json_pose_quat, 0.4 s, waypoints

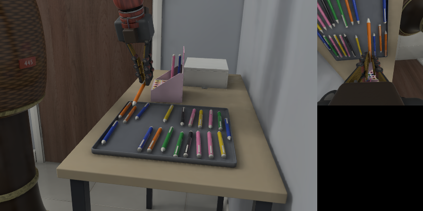R 524 123 127, 5 32 -95, -99 -11 -9, 9. Base. Camera 893 -656 347, -36 87 -34, 92 39 2
{"arm": {"position": [0.524, 0.123, 0.127], "rotation": [0.139, -0.741, 0.651, 0.089], "gripper": 0.009}, "base": [0.000, 0.000, 0.000]}

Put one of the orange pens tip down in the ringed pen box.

{"arm": {"position": [0.494, 0.210, 0.167], "rotation": [0.335, -0.635, 0.664, 0.210], "gripper": 0.000}}
